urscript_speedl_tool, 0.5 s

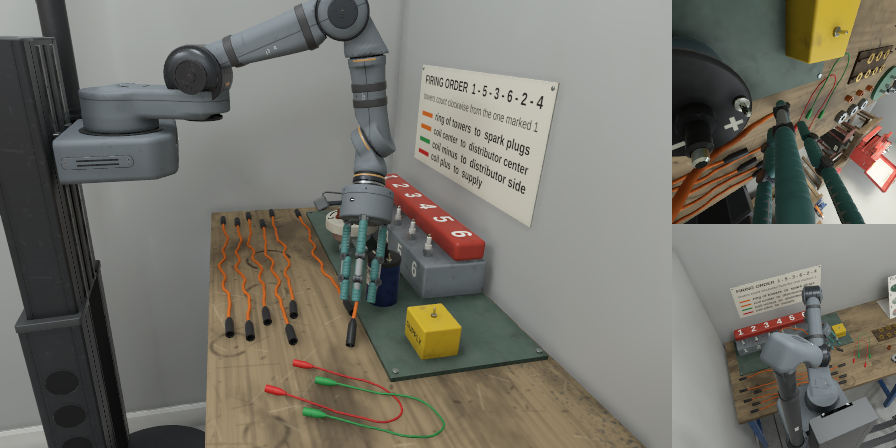R 53 436 749, -9 86 -51, 80 -25 -55, 43. Base. Camera 515, 1 37 93, 100 -3 0

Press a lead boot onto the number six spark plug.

speedl(in_tool([-0.017, 0.005, 0.044, 0.00, 0.02, 0.01]), a=5)
rq_move(189)
set_base([0.000, 0.000, 0.000])
